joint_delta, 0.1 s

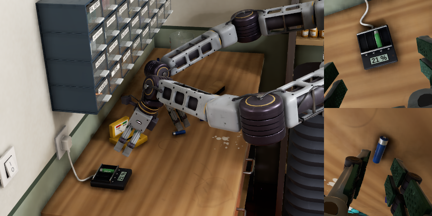R joints 78 8 -95 56 -89 97 -161, 602 -37 52, -30 -16 -94, 49 -87 -1, 36. L joints 85 55 -94 96 64 -61 -131, 704 290 149, 50 0 -87, 0 -100 0, 112. Torso joints 456. Camera 217 1649 1030, 23 -85 -47, -97 -24 -4

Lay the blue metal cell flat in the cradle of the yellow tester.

R495500498503498496503494 L500499500500500500500500
